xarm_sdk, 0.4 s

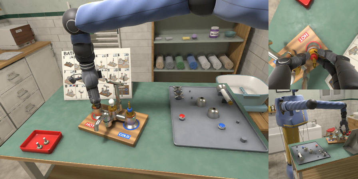R 858 102 113, 1 0 -100, 100 -2 1, 20, tips 0 -20 175, 15 22 178, -15 21 178. Base. Camera 227 148 552, 78 -31 -54, -40 -92 -6
arm.set_servo_cartesian([857.6, 101.6, 113.1, 179.2, -0.1, 89.1])
arm.set_gripper_position(110)
arm.move_thumb(0.0, -20.5, 175.2)
arm.move_index(15.2, 21.8, 177.8)
arm.move_middle(-15.2, 21.4, 178.0)
base.move(0.0, 0.0, 0.0)

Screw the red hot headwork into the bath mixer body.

arm.set_servo_cartesian([857.6, 99.7, 111.9, 179.7, 0.1, 95.9])
arm.set_gripper_position(149)
arm.move_thumb(0.0, -24.6, 175.4)
arm.move_index(15.2, 26.1, 177.8)
arm.move_middle(-15.2, 25.4, 178.0)
